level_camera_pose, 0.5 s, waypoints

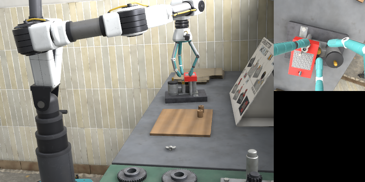R 187 335 1478, 0 100 0, -93 0 37, 40, tips 0 -29 200, 22 13 200, -22 13 200. Base. Camera 468, -2 26 96, 100 7 0
R547584620500600500407500537040t500500500i500500500m500500500 B500500500

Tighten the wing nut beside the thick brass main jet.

R544584624500600500402501520036t500506499m501500500
